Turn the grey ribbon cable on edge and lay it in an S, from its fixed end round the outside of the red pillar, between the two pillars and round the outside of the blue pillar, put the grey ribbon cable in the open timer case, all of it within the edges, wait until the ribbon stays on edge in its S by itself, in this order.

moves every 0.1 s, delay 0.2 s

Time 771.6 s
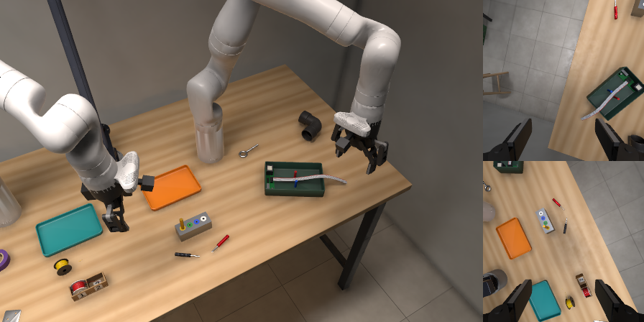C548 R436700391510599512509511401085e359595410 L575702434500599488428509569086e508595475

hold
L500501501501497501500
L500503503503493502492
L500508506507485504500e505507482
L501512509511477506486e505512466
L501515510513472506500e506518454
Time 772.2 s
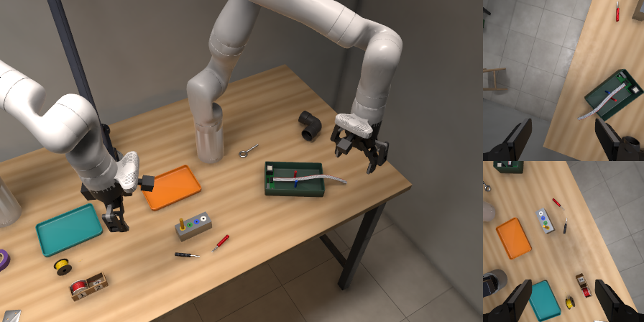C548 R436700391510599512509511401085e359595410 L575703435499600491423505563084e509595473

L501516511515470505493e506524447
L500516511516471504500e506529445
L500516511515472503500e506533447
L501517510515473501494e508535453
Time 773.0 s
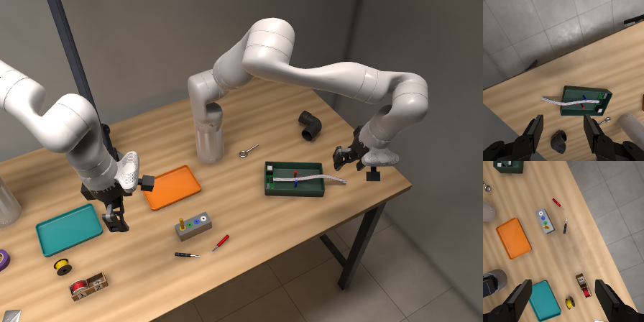C548 R436700391510599512509511401085e359595410 L576717445481595526403486479055e515617435

L501520511518476496500e512545470
L501521511519477495500e512546473
L500522510519477494494e511548476
L501522510519478492500e510550479
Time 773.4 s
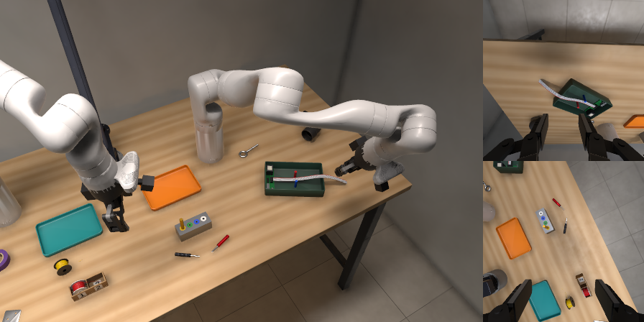C548 R436700391510599512509511401085e359595410 L576726449472587541418501443045e521635421

L501522510519480492494e510550483
L501522510519481491500e510551485
L501523511520482490500
L501523510519483490494e510551493
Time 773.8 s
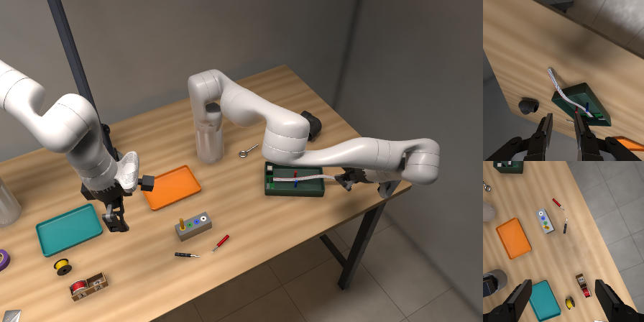C548 R436700391510599512509511401085e359595410 L576735454466576555443530424033e526657412

L500523509519484490500e510550496
L500521509518485490500e511542500
L500516507513489492500e510526503
L501511505509493495500e509511505
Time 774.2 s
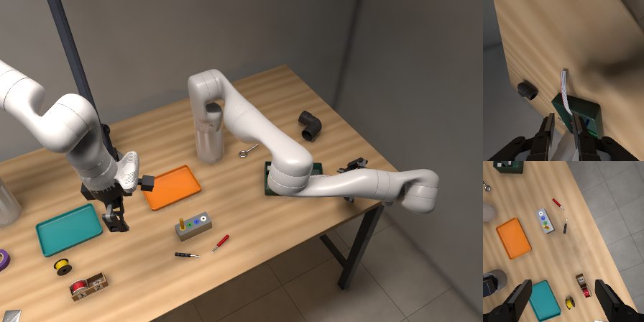C548 R436700391510599512509511401085e359595410 L576745458460563567470560426027e530679408

L500505502504497498500
L500502501501499499497
hold
hold
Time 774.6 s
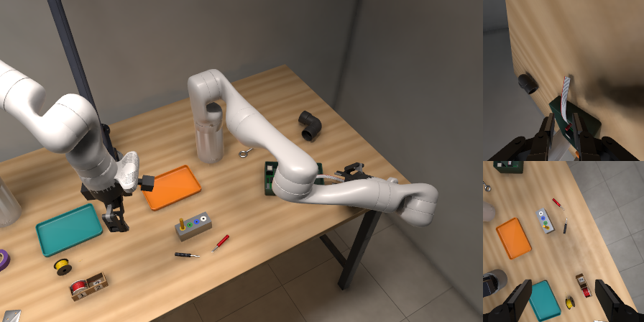C548 R436700391510599512509511401085e359595410 L576749460458557570481570431027e534687410

hold
hold
L498502503
L496505506
L494508509
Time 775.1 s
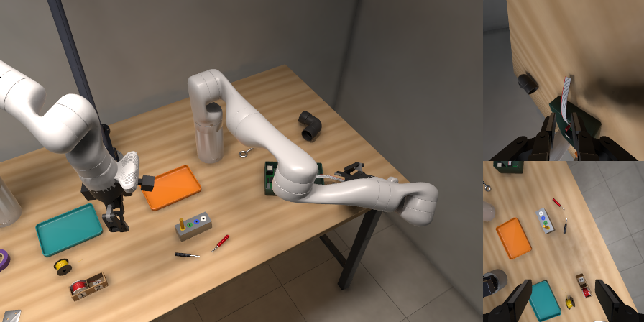C548 R436700391510599512509511401085e359595410 L576749460458558570481570431024e534686410

L493509510
L495507509
L497504505
L499502502
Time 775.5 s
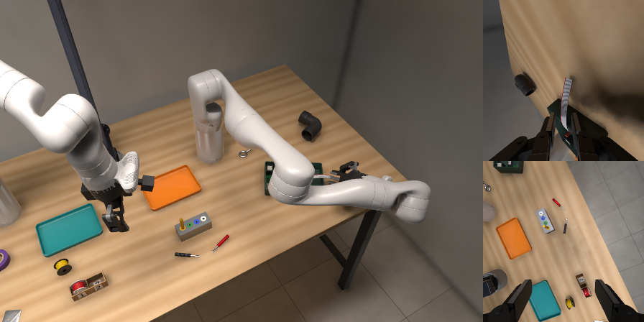C548 R436700391510599512509511401085e359595410 L574753464458558570481570431024e532687409

hold
hold
L500500500500500500476
hold
hold
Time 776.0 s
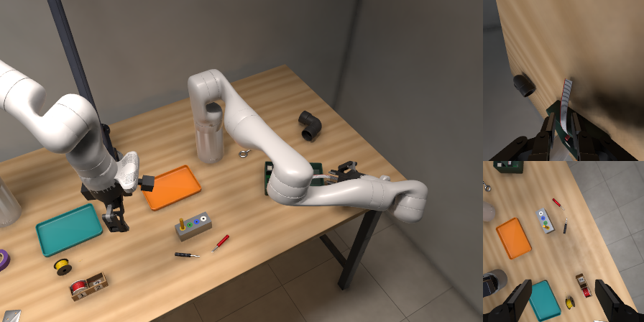C548 R436700391510599512509511401085e359595410 L573754465458558570481570431024e531687408

hold
hold
hold
hold
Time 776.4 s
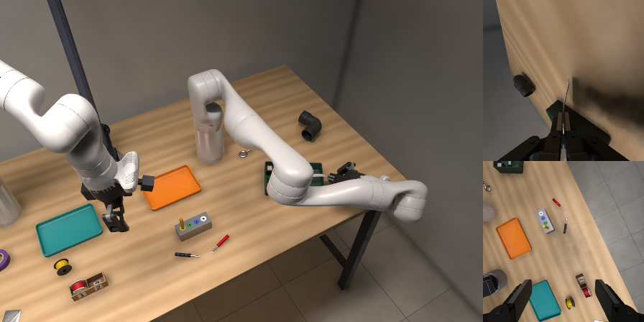C548 R436700391510599512509511401085e359595410 L573754465458558570481570431001e531687408

hold
L500497500499500499500
L500494499497500497500
L498490499493500494500
L496488501490501491500
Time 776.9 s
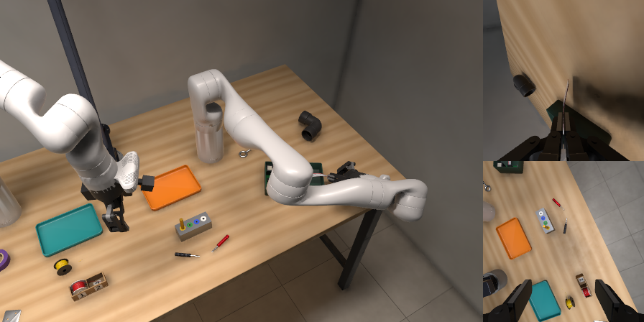C548 R436700391510599512509511401085e359595410 L573753465458559569482569430001e531687408

L496486501488502489500e473463492
L495486500487502489500e471461494
L495484501486503488500e470457497
L494484502486503488500e469456500
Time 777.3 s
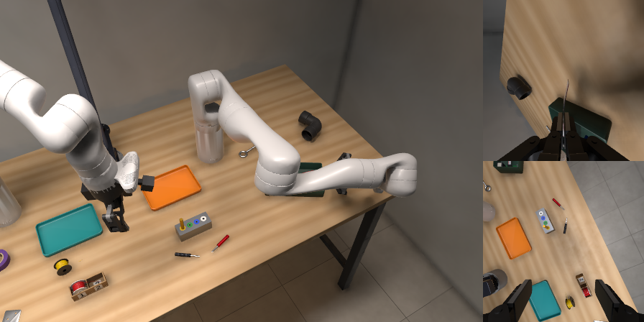C548 R436700391510599512509511401085e359595410 L572748465469574559490560420001e522674405

L494485501486504488500e469456504
L494485502486505489500e471455508
L494485502486506490500e475454513
L495486503486506492500e481455518
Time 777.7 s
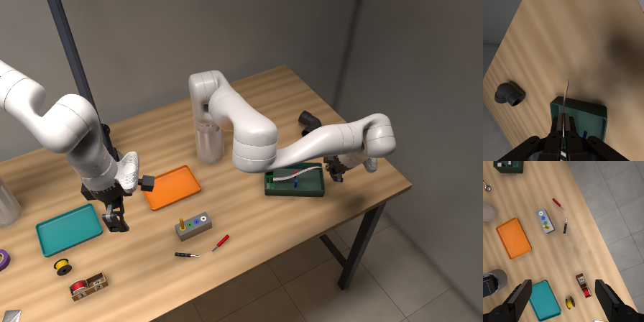C548 R436700391510599512509511401085e359595410 L569741466487589543494543410001e510655405

L494489504486506497500e493459523
L494492506487507502500
L495496508488507507500
L495498509489507511500
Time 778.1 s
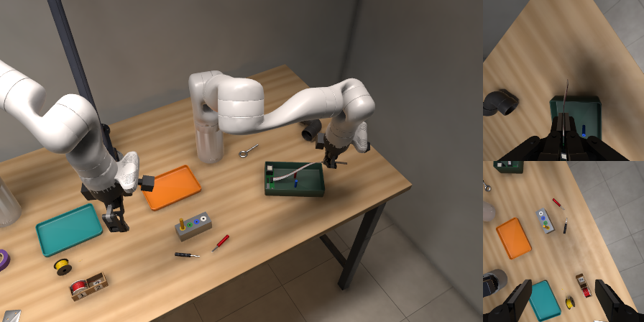C548 R436700391510599512509511401085e359595410 L567736467498597524489523403001e502635412

L494499510489507514500
L494499509490506514500
L495499509491506513500
L495501507493508512500e532504517
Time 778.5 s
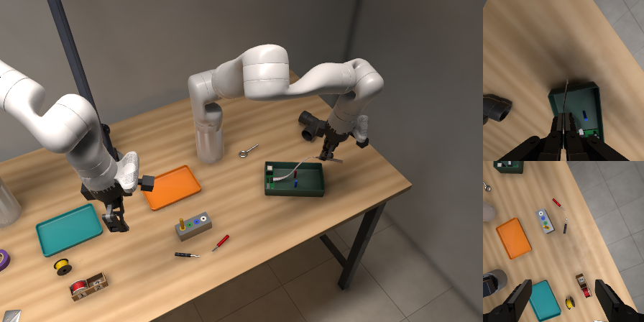C548 R436700391510599512509511401085e359595410 L564735471483598508476504403001e514625426

L496503505496511510500e521508507
L496505501500513507500
L497505499503515504500
L497506498504517503500
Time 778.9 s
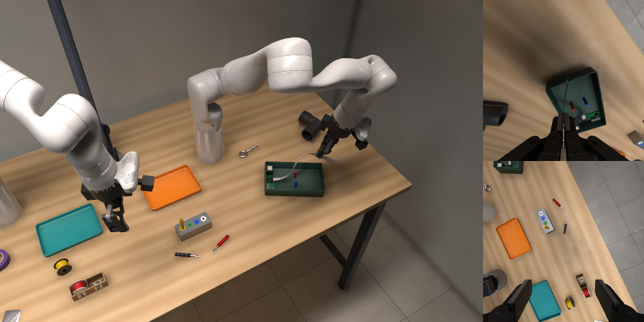C548 R436700391510599512509511401085e359595410 L562736474468595504462491408001e527626433

L497507498505518501500
L497507498505518500500
L496506497505518500500e482507483
L497505498505516500500
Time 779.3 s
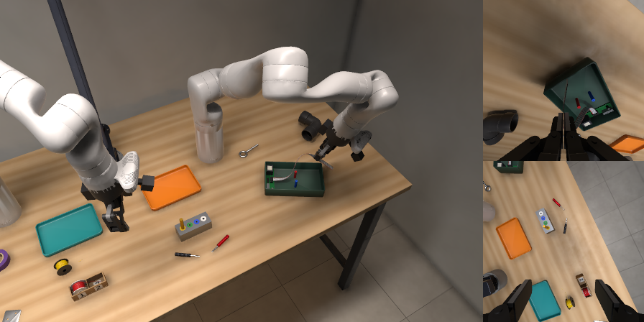C548 R436700391510599512509511401085e359595410 L560738473468593518440495420001e524628429

L498503498504510500500
hold
L500500500
hold
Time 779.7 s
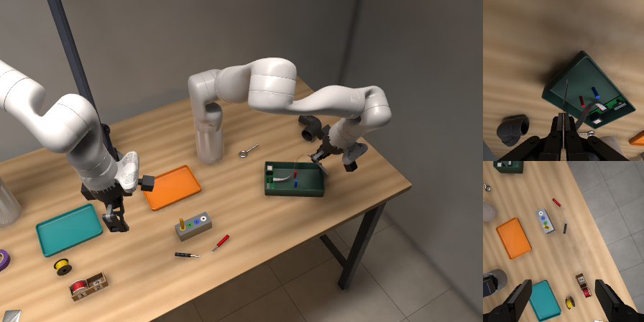C548 R436700391510599512509511401085e359595410 L560740472472591529426499433001e518631423

L500501500500501500500
L498503499501508500500
L496506498503514500500
L496507495502517499500
L497508494499518498500
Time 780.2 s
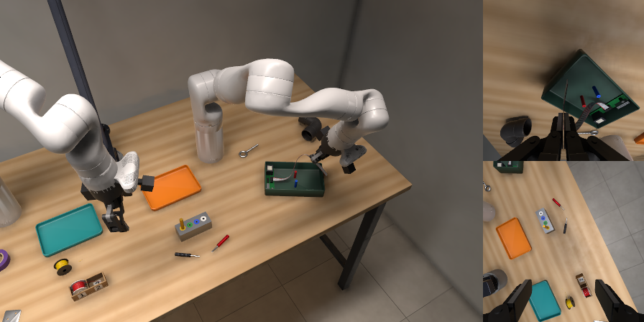C548 R436700391510599512509511401085e359595410 L559741472474591533421500439001e516631422

L498508491495517498500
L498508489493517498500e486485507
L498507489492517498500e488483510
L496508490492517499500e492482514
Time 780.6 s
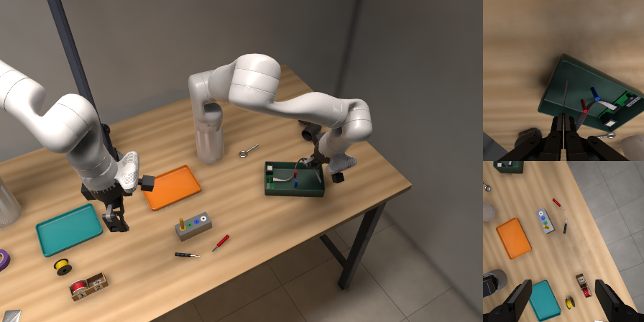C548 R436700391510599512509511401085e359595410 L558745469485593535408500461001e509627421

L493505493493517500500e493480517
L490503494493517500500e492478519
L488501495493517500500e491477522
L486500497493517500500e491477523
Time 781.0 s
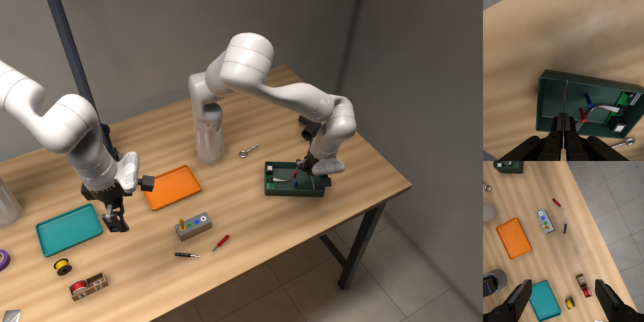C548 R436700391510599512509511401085e359595410 L556748465494596526401498486001e505620426

L486499498494517500500
L486499498494517500500
L488499499496518500500
L489500500497518500500
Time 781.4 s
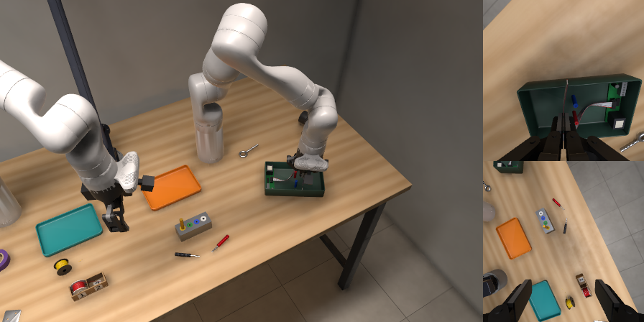C548 R436700391510599512509511401085e359595410 L550748463500598518401498513001e501610436

L491501501498518500500
L493501502499518500500
L493501502500518499500
L493501502500518499500
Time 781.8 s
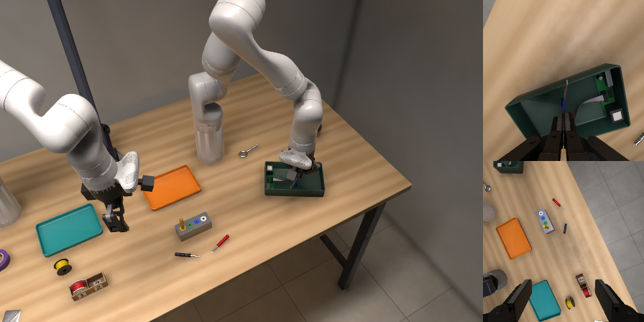C548 R436700391510599512509511401085e359595410 L545748464504599513408498540001e500604445

L494501501500516500500
L495501500499512501500
L495501498498505503500
L497501497498498506500
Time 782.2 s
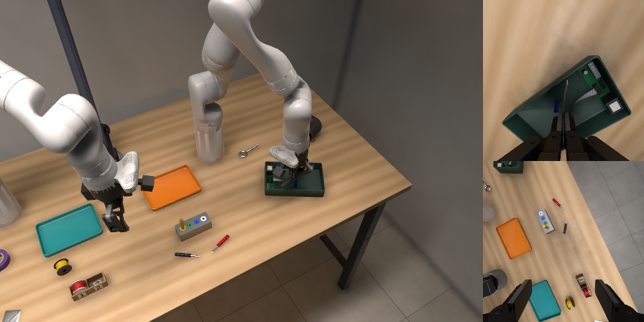C548 R436700391510599512509511401085e359595410 L542749464508599511421499562001e499600451

L498501495497491508500e514505498
L498502494496486509500
L499502493495485509500
L499502493494485509500
